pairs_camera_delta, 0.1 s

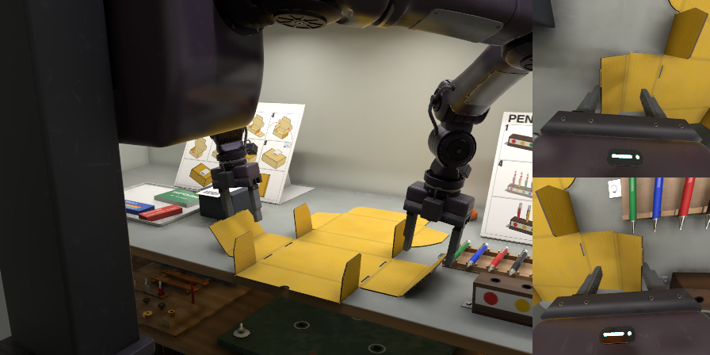R 303 137 1036, -9 93 34, 81 27 -52, 70. L -52 90 1283, 19 97 14, 80 -6 -60, 70. Base. Camera 1264, -5 -97 -25

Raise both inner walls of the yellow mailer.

R: position x=-22 y=-28 z=+9 rotation rx=-1.2 ry=+0.4 rz=-1.0 grip=-1 | L: position x=+20 y=-22 z=-21 rotation rx=+1.0 ry=-0.5 rz=+1.1 grip=-1 | base forward=+0 left=+0 turn_left=+0.0
